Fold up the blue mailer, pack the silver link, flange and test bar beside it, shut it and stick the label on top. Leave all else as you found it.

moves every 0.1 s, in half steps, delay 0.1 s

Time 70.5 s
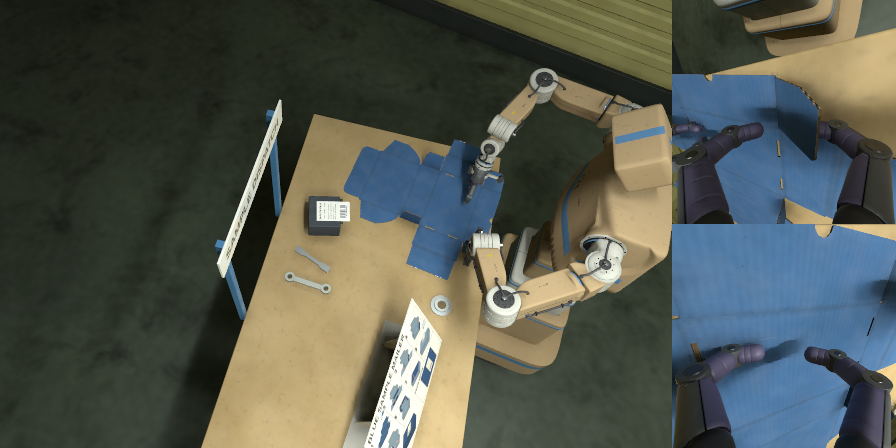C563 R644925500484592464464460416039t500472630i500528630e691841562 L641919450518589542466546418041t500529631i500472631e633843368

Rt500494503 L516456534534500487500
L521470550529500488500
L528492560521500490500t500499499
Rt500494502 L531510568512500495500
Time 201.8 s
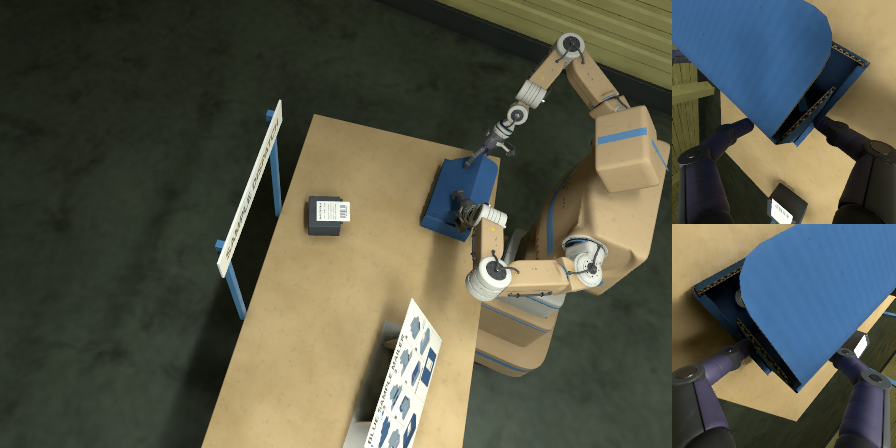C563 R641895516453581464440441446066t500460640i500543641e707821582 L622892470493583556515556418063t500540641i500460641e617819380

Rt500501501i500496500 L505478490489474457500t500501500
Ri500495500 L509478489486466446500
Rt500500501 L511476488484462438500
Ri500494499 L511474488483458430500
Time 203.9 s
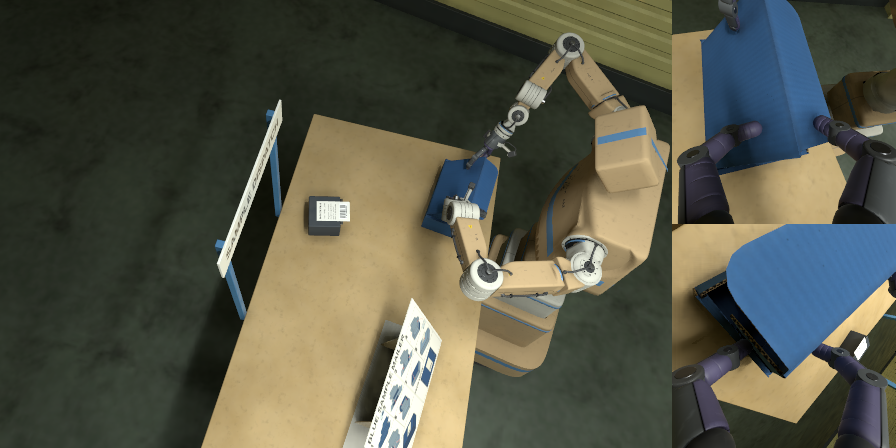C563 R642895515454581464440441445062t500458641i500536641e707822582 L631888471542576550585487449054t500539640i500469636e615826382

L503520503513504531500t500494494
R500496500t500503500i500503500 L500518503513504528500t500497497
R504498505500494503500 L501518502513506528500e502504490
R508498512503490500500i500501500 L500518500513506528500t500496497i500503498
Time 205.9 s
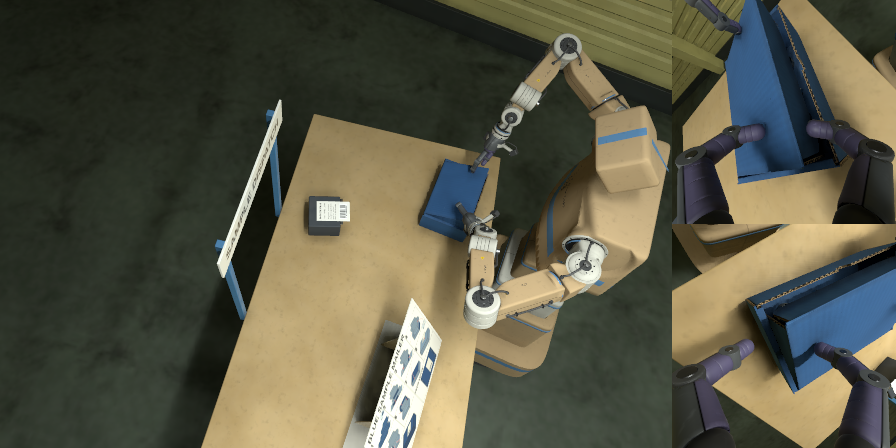C563 R649902519474592470436460434064t500460641i500540641e702818578 L634903472502567574566555449040t500531631i500474628e618841368

R510528497 L525480505504508492500
R510528497i500498500 L524472506506508492500i500497501
R509528498 L518468509509506495500t500499500i500498502
R507522499i500497500 L510462512510504497500i500498502
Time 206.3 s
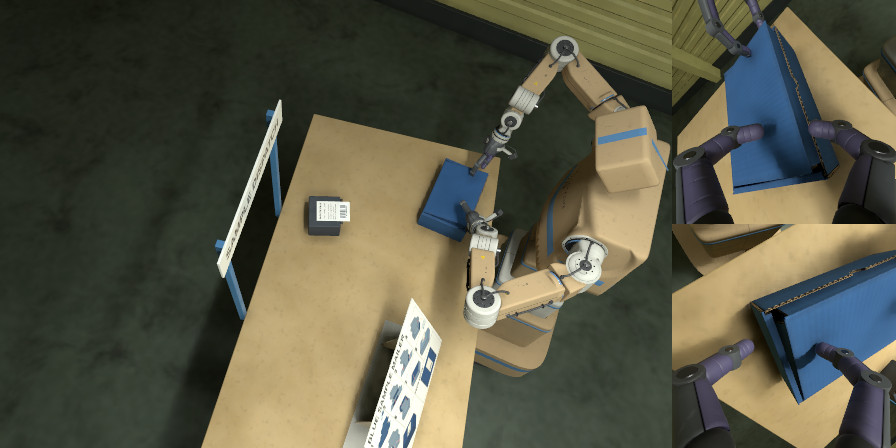C563 R650907519474592469436460434066t500460641i500542641e701822579 L637901473508566575566553446044t500533631i500473628e618841368

R506516498 L508464512512502498500t500499499
R504508499i500496500 L505476509i500499501
L503490503
R503490500i500495501
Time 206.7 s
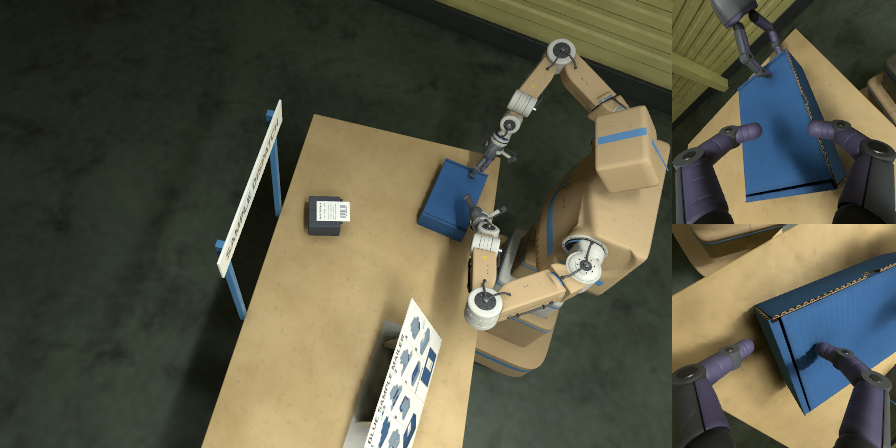C563 R651911518474592469436460434066t500460641i500542641e701825579 L639894475511560579566555449045t500531630i500470630e618840367

R503474500
R502442499i500498500
R502422499i500501500e515448496
R503444500
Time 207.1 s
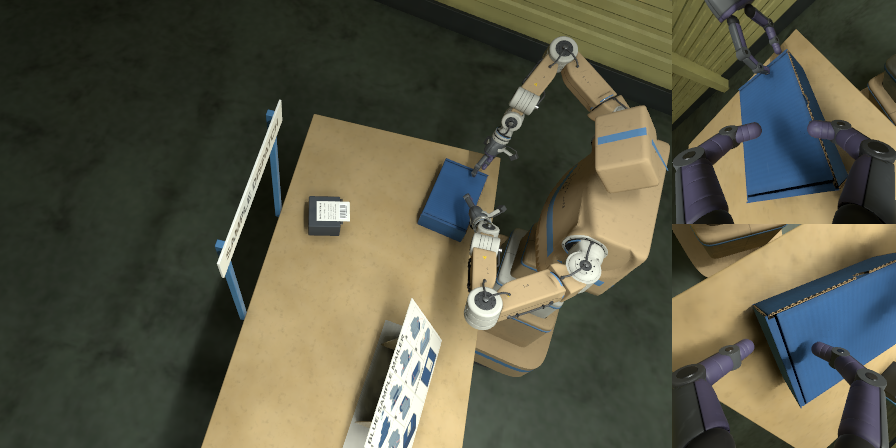C563 R651906518474592469436460434061t500460641i500538642e702821579 L639893476511560579566555449045t500531630i500470631e618840367

R502476499i500502500
hold
hold
R503498500
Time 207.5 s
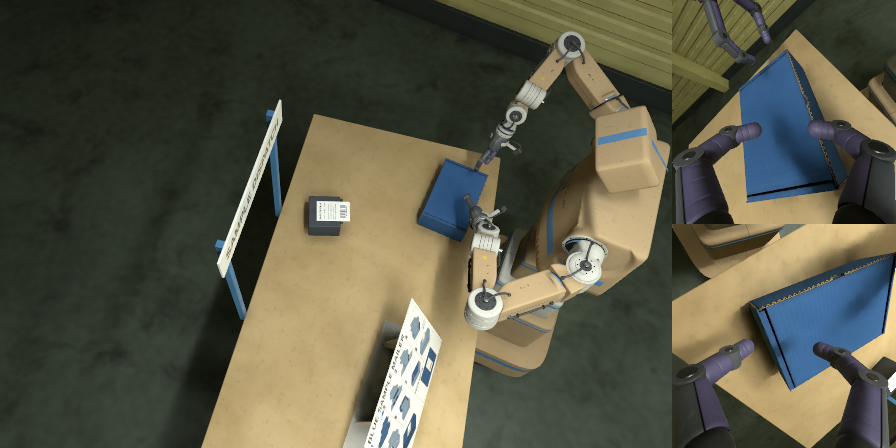C563 R651899518475592470436460434063t500460641i500539642e703816579 L639893475511560579566555449045t500531630i500470631e618840367

Rt500495502i500505502
Rt500484506i500516505
Rt500474506i500527506
Rt500474503i500526503
Ri500519500
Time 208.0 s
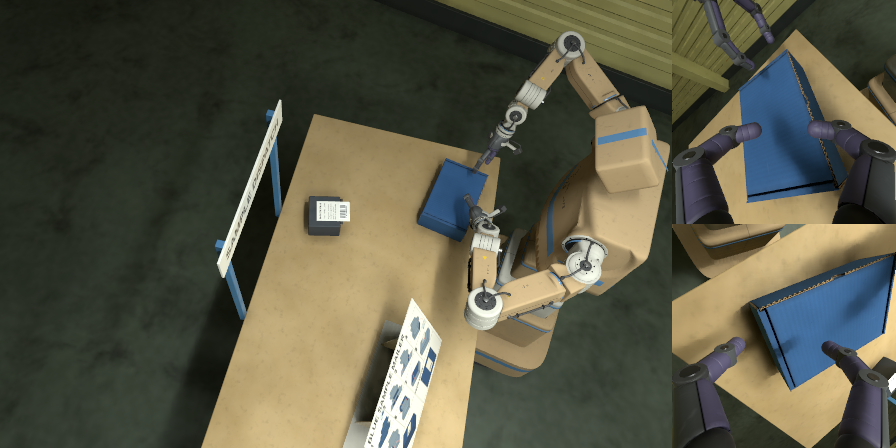C563 R651899518475592470436460434095t500443647i500555647e704816579 L639893475511560579566555449045t500531630i500470631e618840367

Rt500492499
Rt500496499
hold
R501496507t500505500i500494500 L503490500500502503500t500502502i500495504
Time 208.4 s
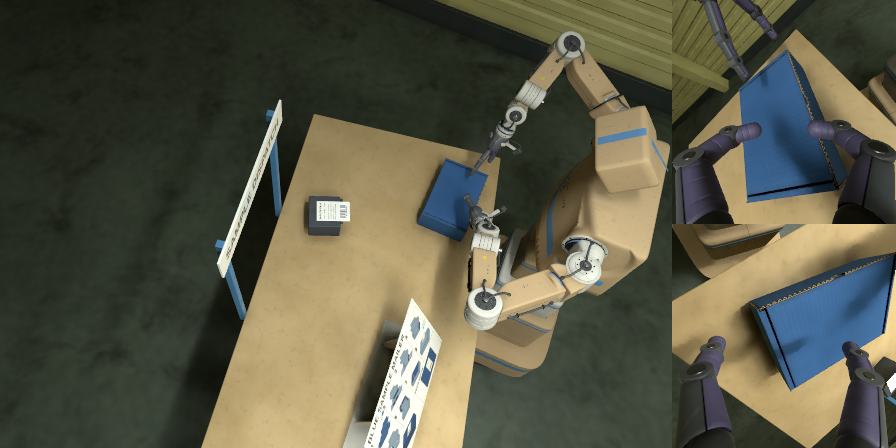C563 R651899518475592470436460434126t500426646i500574647e704816579 L639893475511560579566555449045t500531630i500470631e618840367

R502492546496508508500t500513500i500488500 L504450502490510519500t500505508i500490511
R503488590494516518500t500512500i500489500 L503406503480518535500t500509511e490382547
R506486615493518522500t500510499i500490499 L499386498475524545500t500507508i500495506e507352552
R506486618492518525500t500507500i500489500 L490384488471526546500t500505504
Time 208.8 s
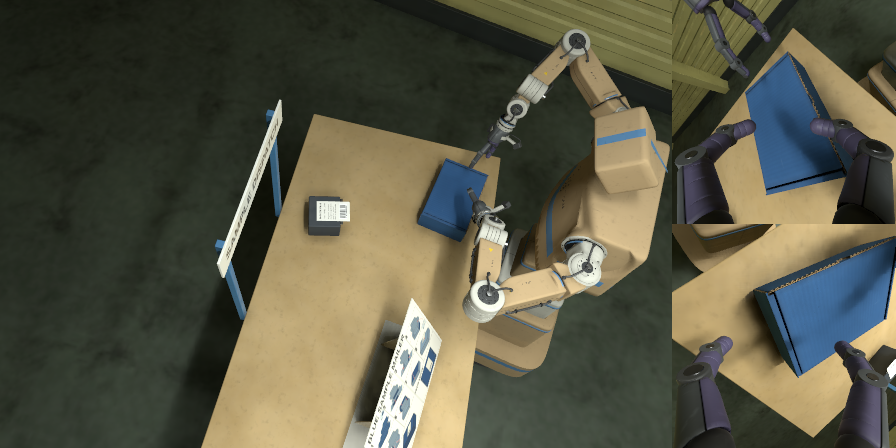C563 R651898527468590469435455439111t500436646i500564647e713818585 L639884475508566575555560441059t500537637i500461640e617829371

R504486612492520525500t500505500i500489500 L472398466469528544500t500504502
R501486612491520523500t500505500i500488500 L455412447470530541500t500501500
R500484615491520523500t500506500i500489500 L440428430468534540500t500499499
R500486615489520525500t500507500i500489500 L433444423466534537500
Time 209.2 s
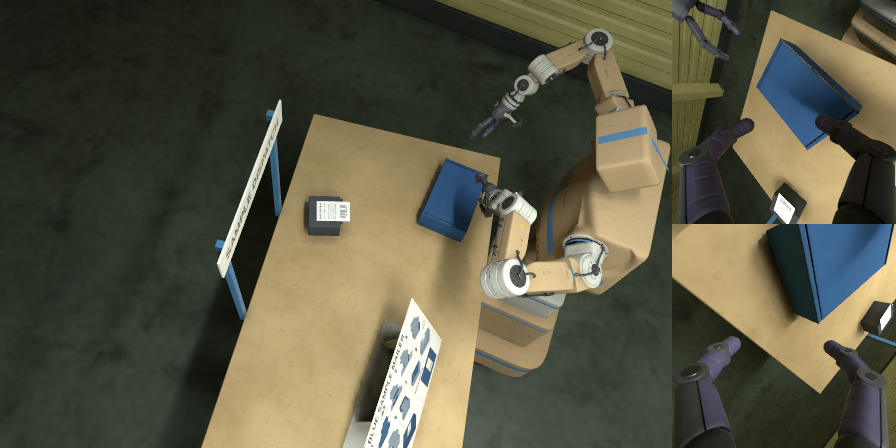C563 R651895552449580469436441451090t500444646i500551647e737827593 L633864469498580559522558422066t500542642i500460641e624805374

R501486612489518525500t500508500i500488500 L431454422465534533500
R501488612489518525500t500508500i500488500 L430460420463534531500e533452498
R502486614488518526500t500508500i500488500 L429460419463538531500e545440504
R502486614488518526500t500508500i500488500 L429460419464538528500e553434510
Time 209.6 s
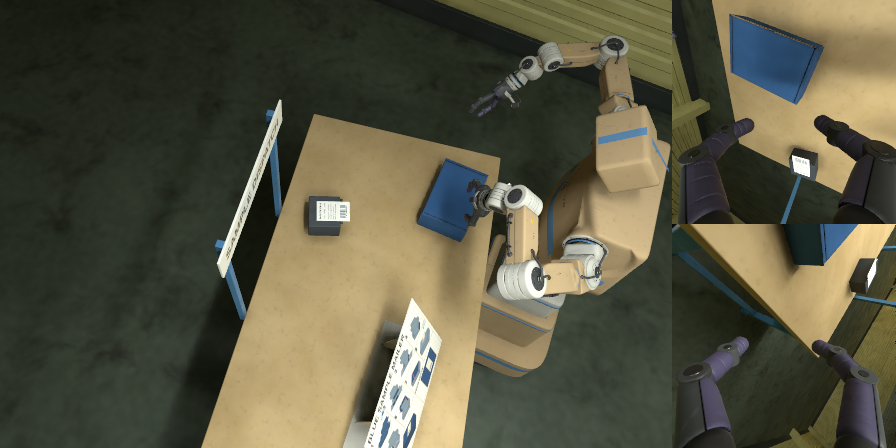C563 R650892574434569471441428463070t500452646i500539647e753834593 L621855455491590543492543410064t500541641i500460641e630796370

R503486615488518526500t500508500i500488500 L427460417464536525500e548442517
R501486612487516524500t500512500i500488500 L427460417467528520500e541450520
R499486611487516524500t500512500i500494500 L426462416479518512500e532468510
R498486612487516524500t500512500i500496500 L430464418e520484499
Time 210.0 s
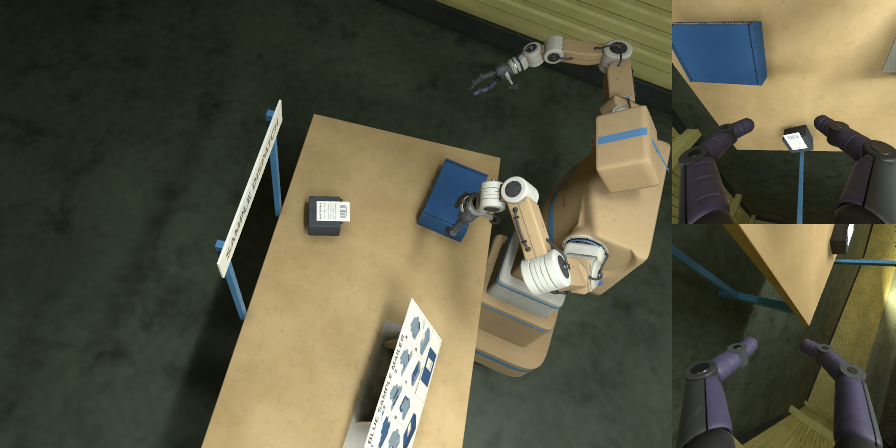C563 R650889601418551474453414479042t500464646i500523647e758837593 L603846437482596522460513409064t500540641i500460641e640784372

R499486613487516524500t500509500 L455476444
R498484606487514524500t500507498i500487496
R502490567t500504500i500499500
R502496521498504507500t500507498i500491497
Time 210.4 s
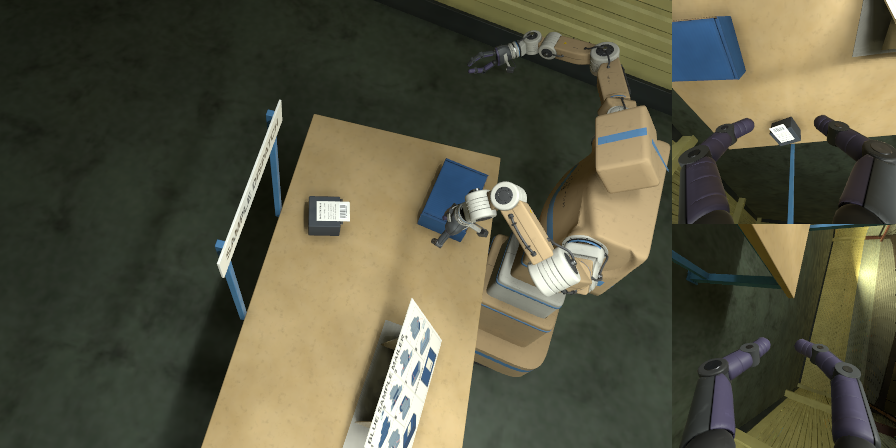C563 R649886625409534478467406492024t500477646i500518646e749842594 L593842426480596519456509411064t500540641i500460641e643782371

Rt500513496i500485494
Rt500500501i500504501
Rt500496502
hold
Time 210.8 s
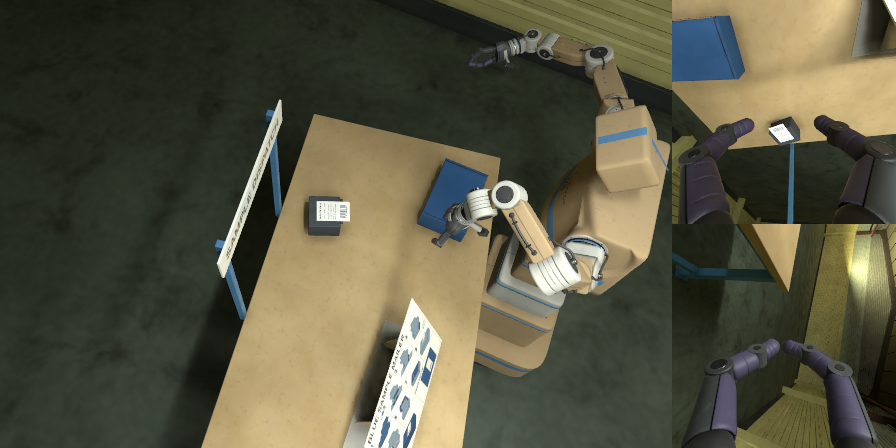C563 R650886628407531479470405493003t500487643i500506643e748844594 L594841426480596519456508410064t500540641i500460641e643782371

R499496496 L499498496
hold
hold
Ri500501500
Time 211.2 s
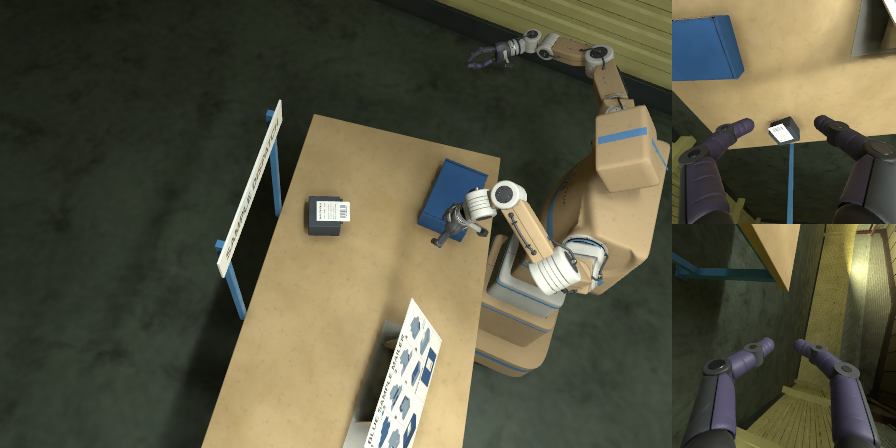C563 R649886628407531479470405493021t500481646i500518646e748844594 L593841426480596519456508410064t500540641i500460641e643782371

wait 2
B500500502
B501501510
B503502520
B504503531
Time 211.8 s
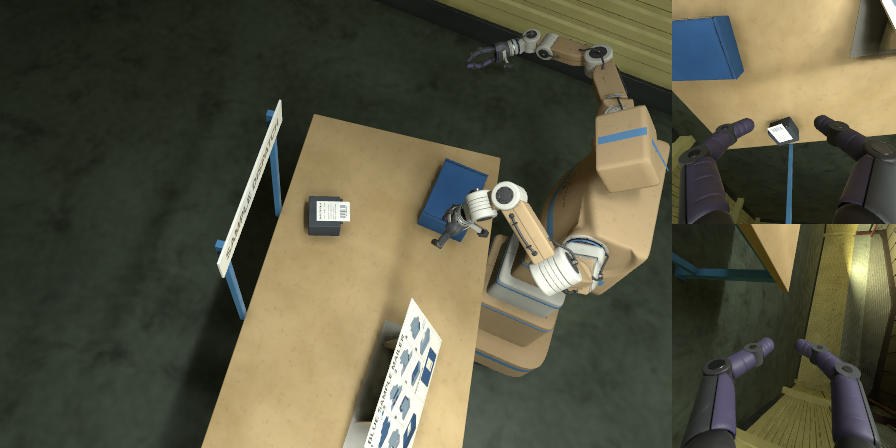C563 R647886627407531479470405493022t500481646i500519646e746843594 L594841424480596518457508410064t500540641i500460641e644782370

L499500496 B505503541
B507504550
B508505559
B509506567
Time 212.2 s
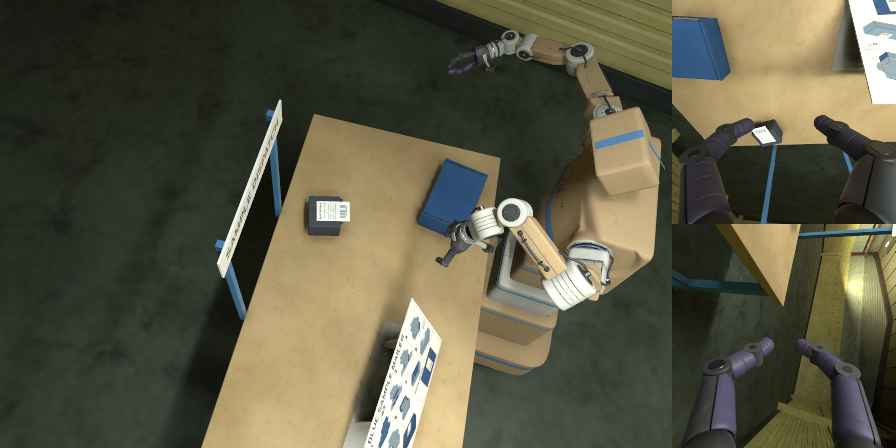C563 R626886617410531468471405489022t500481646i500519646e728843595 L595842410478596516468508406064t500540641i500460641e651782361

B509507572
B510507579
B511507580
B511508584
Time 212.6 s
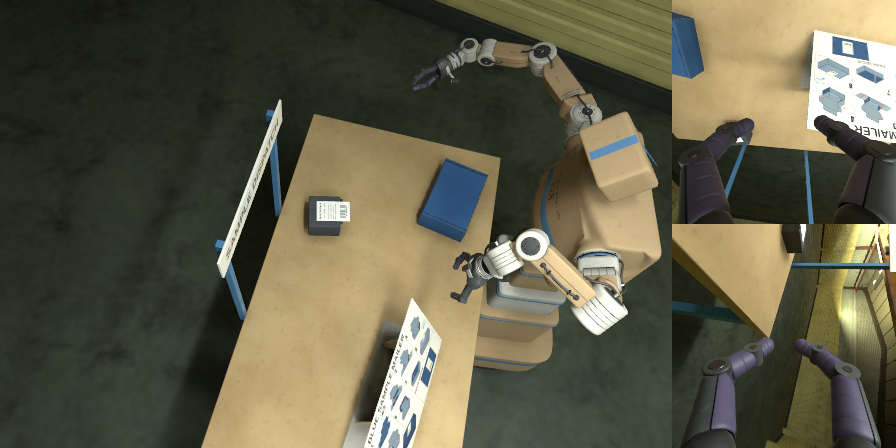C563 R590886593419531451473405484022t500481646i500519646e694843593 L602842383475596511488508401064t500540641i500460641e667782348

B511508584
B510508582
B510507578
B510507574
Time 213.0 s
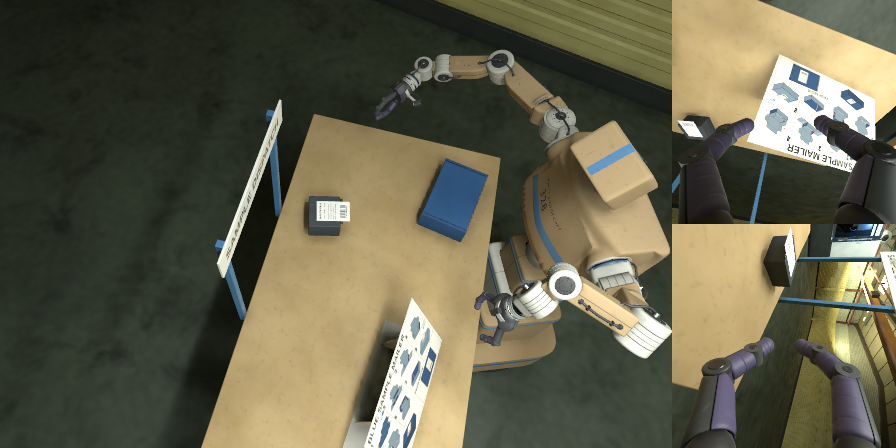C563 R558886561431531434478405478022t500481646i500519646e656843581 L615842359473596506509508401064t500540641i500460641e689782336

B509506570
B508505561
B507505554
B506504543
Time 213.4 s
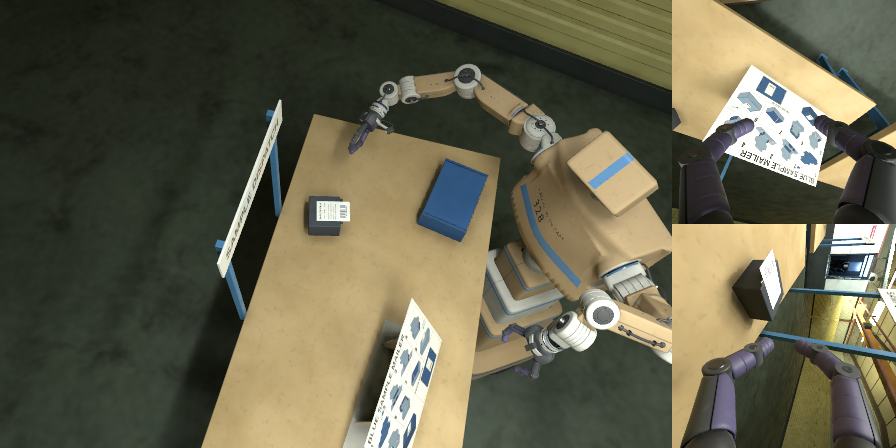C563 R533886519448531420483405474022t500481646i500519646e627844564 L635842336473596499532508406064t500540641i500460641e709782331

B504503534
B503502524
B502501512
hold
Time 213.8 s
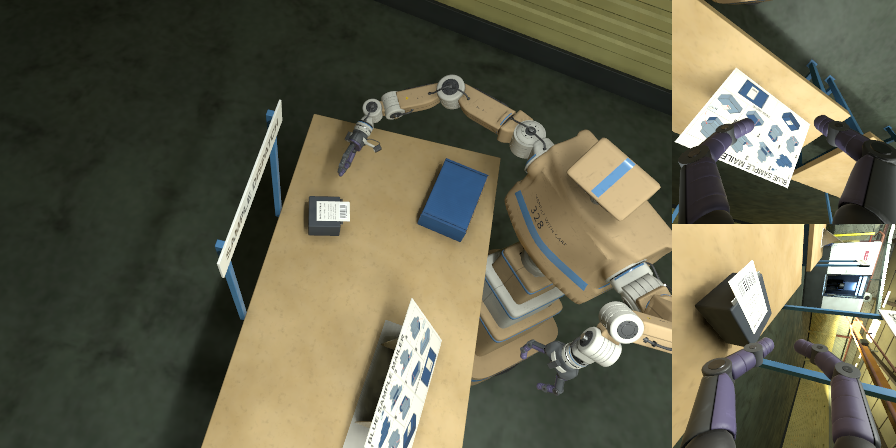C563 R525886499457531415486405472022t500481646i500519646e614843553 L646842327473596496541508409064t500540641i500460641e720782330

hold
hold
hold
hold
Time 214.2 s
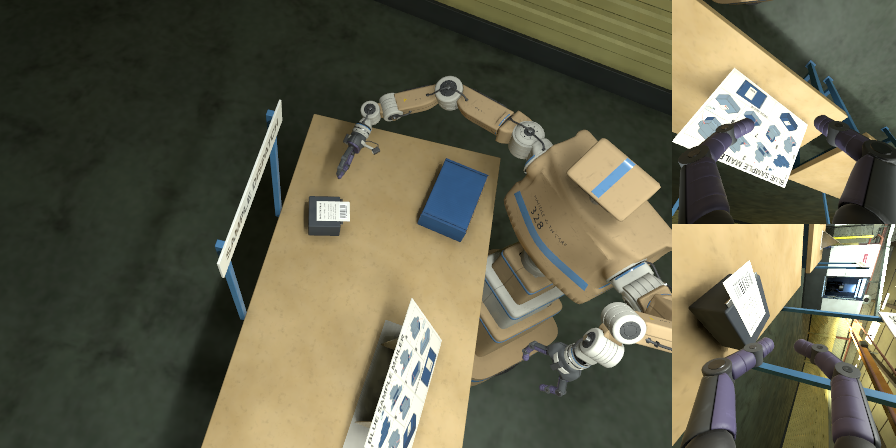C563 R524886497457531415486405472022t500481646i500519646e613844552 L646841326473596496542508410064t500540641i500460641e720782330

R520526480490500503500
R537554460481500508500
R548568451475500511500
R546566453473502512500
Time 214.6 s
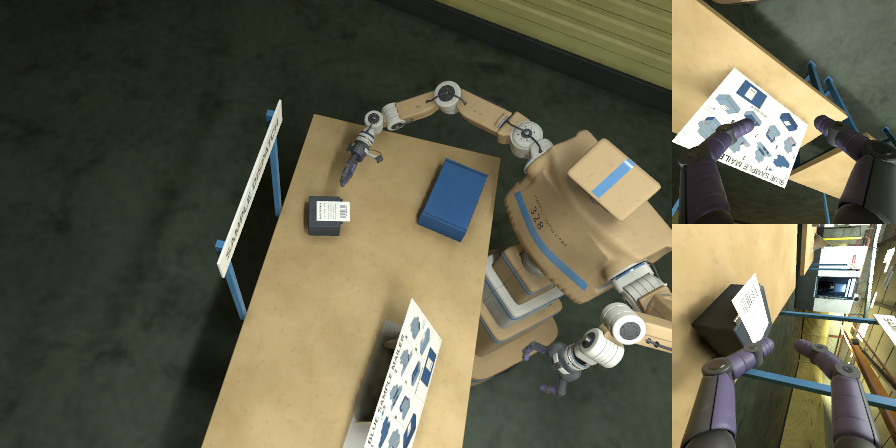C563 R529894492457523413489403480022t500481646i500519646e614849552 L646842326473596496542508410064t500540641i500460641e720782330

R545566451472502510500
R538562452475500511500
R521546456484500509500
R502532459492502506500
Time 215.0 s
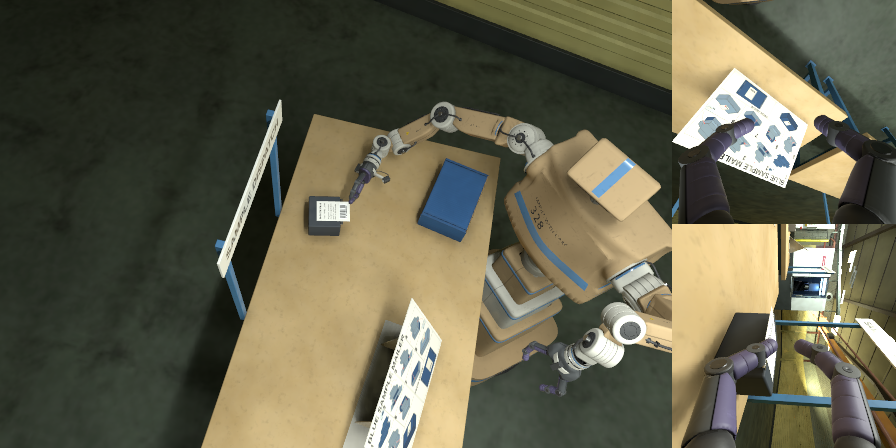C563 R536906483455504411497400497015t500488643i500519646e616866546 L646841326473596496542508410064t500540641i500460641e720782330

R486518462495502507500t500491503
R482510466
R490502479500500503500t500499500
hold
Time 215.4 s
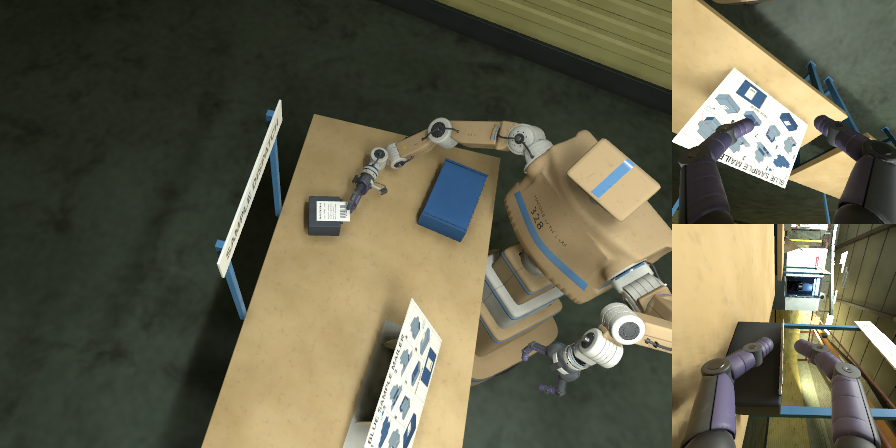C563 R534911476455500411499400500023t500480646i500519646e615876536 L646842326473596496542508410064t500540641i500460641e720782330

Rt500501500
R503496500
Rt500504500i500495500
Rt500505500
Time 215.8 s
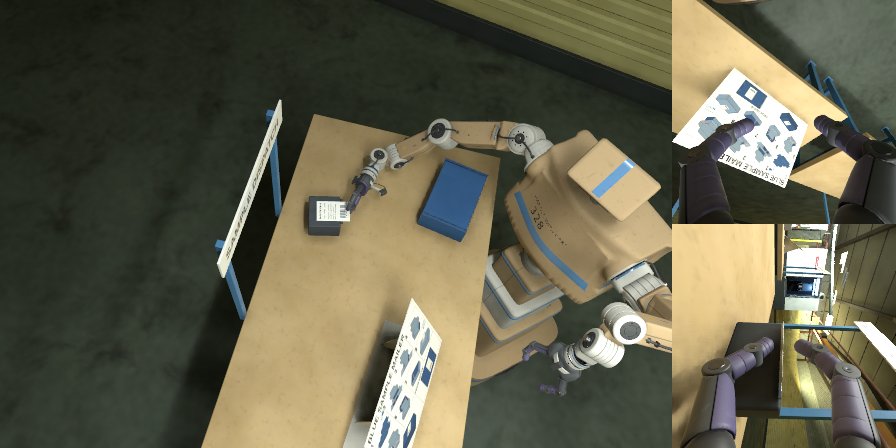C563 R534910476455500411500400500022t500481646i500519646e614876535 L646842326473596496542508410064t500540641i500460641e720782330

Rt500505500i500495500
Rt500505500i500495500
Rt500505500i500495500
Rt500505500i500495500
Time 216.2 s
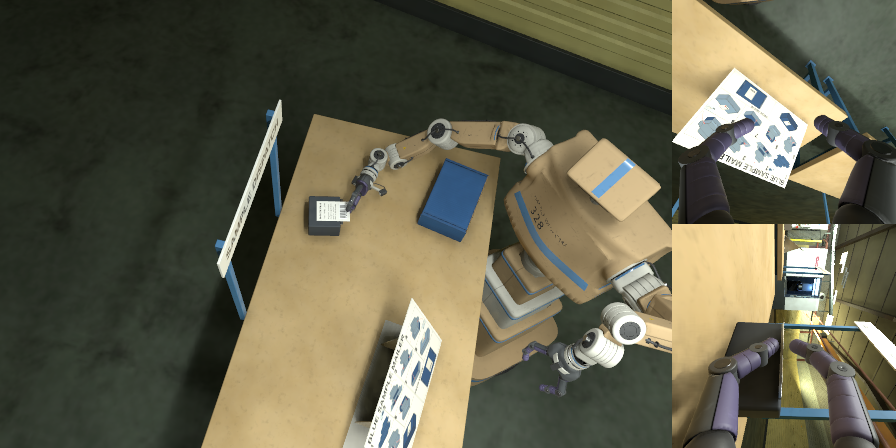C563 R533910476455500411500400500009t500487646i500513647e614876535 L646842326473596496542508410064t500540641i500460641e720782330

Rt500505500i500495500
Rt500505500i500495500
Rt500504500i500495500
R502486499t500507497i500489495
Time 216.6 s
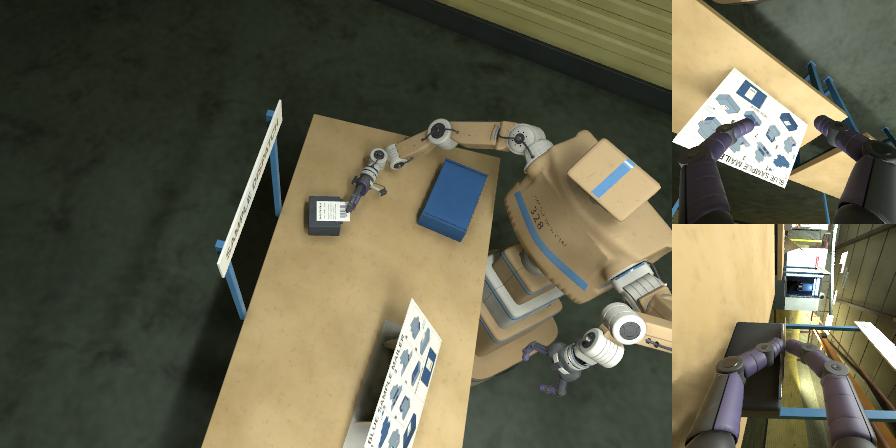C563 R533910476455500411500400500000t500492646i500508647e614876535 L646842326473596496542508410064t500540641i500460641e720782330

R504472499t500517490i500474484
R517452499500500497500t500526483i500463472
R531434500499500493500t500526482i500463472
R541418502501500486500t500526483i500463472e509404576
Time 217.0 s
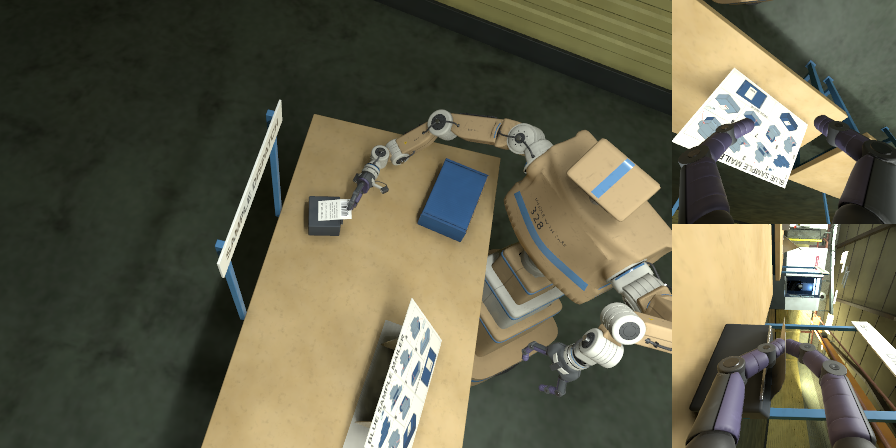C563 R534906475455501411499400500000t500495645i500506646e614870540 L646842326473596496542508410064t500540641i500460641e720782330

R547410497502498480500e520400573
R559428474500496482500t500525484e520422551
R571454448500494484500e517450533
R575478431501490489500e509480513
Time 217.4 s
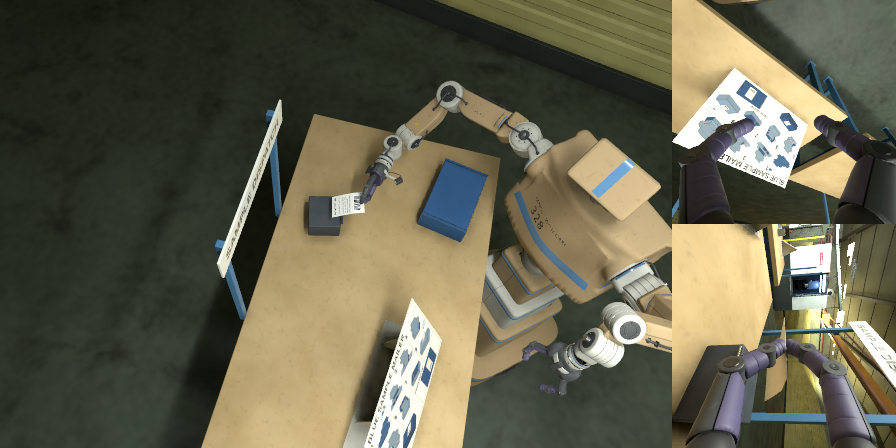C563 R545889472455506411486401500000t500495645i500506646e618851555 L646842326473596496542508410064t500540641i500460641e720782330

R580488421501488492500
R580492419500490494500
R582496420502490493500
R580496421501490492500
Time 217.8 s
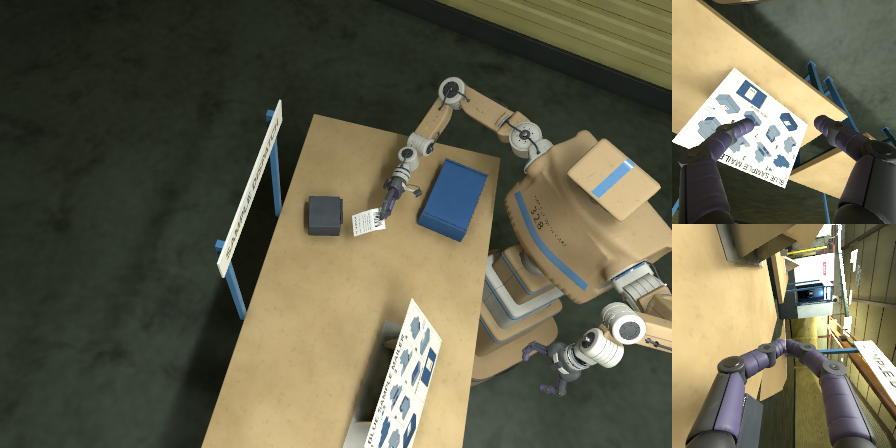C563 R560888458461509408481402498000t500495645i500506646e619849557 L646842326473596496542508410064t500540641i500460641e720782331

R577496421501490492500
R580496419502490493500
R579494420502490493500
R580496419501490492500e469522458
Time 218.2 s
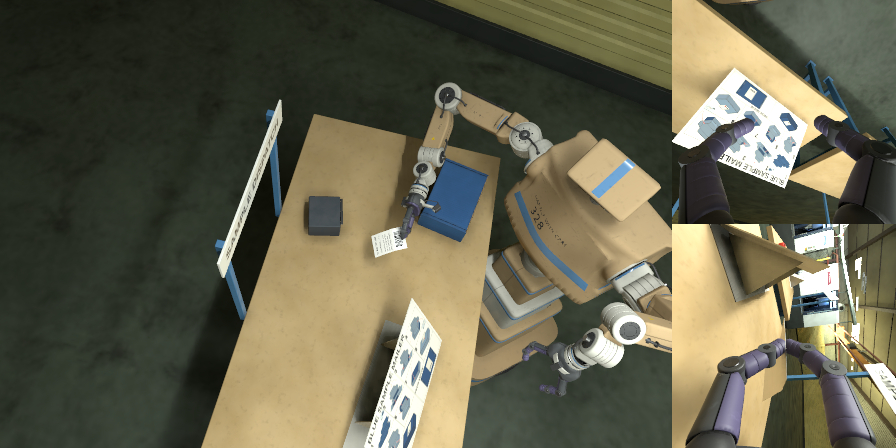C563 R578888439468513406475403496000t500495645i500506646e616852553 L646842326473596496542508410064t500540641i500460641e720782331

R579496423501490492500e468522453
R582496420502490493500e468528443
R582496420502492493500e468534438
R579496420502492493500e469534429
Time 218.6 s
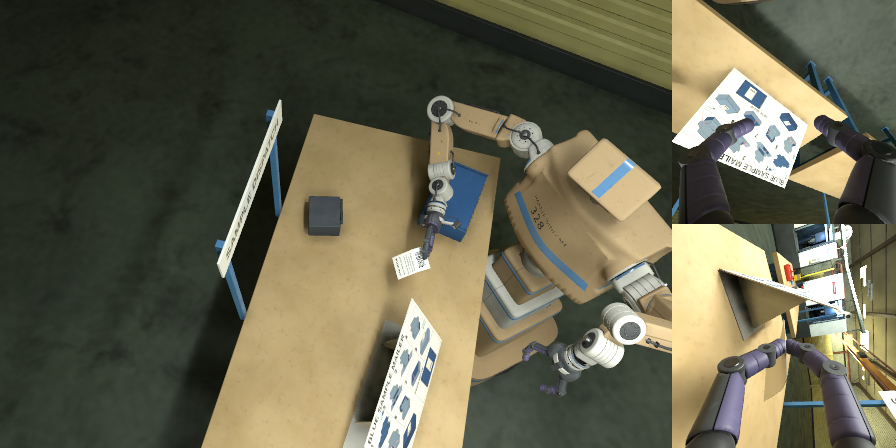C563 R594887422475515404470405493000t500495645i500506646e610857544 L646842326473596496542508410064t500540641i500460641e720782330

R579496420502492493500
R579496420502492493500
R575496428502492493500
R551496454
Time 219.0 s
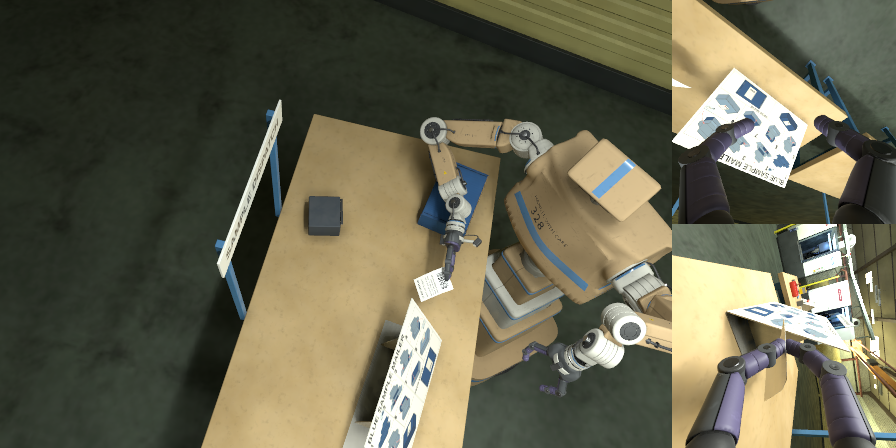C563 R611887405482517403466407490000t500495645i500506646e605865528 L646842326473596496542508410064t500540641i500460641e720782330

R520496483500498497500
hold
hold
hold
